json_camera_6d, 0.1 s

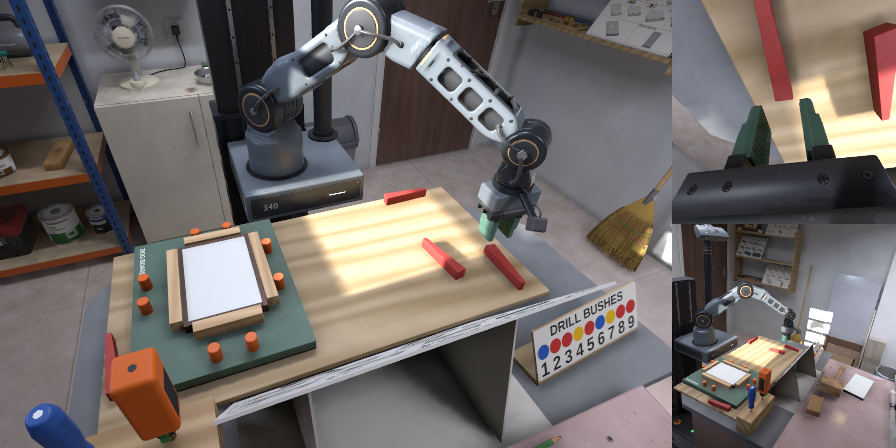R 321 11 776, -1 77 63, -96 16 -22, 32. Base. Camera 1420, 1 -78 -63
{"arm": {"position": [0.321, 0.011, 0.776], "rotation": [0.276, 0.613, -0.741, -0.961, 0.164, -0.222], "gripper": 0.032}, "base": [0.000, 0.000, 0.000]}

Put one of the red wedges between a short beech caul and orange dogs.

{"arm": {"position": [0.321, 0.012, 0.777], "rotation": [0.275, 0.613, -0.741, -0.961, 0.165, -0.221], "gripper": 0.032}, "base": [0.000, 0.000, 0.000]}
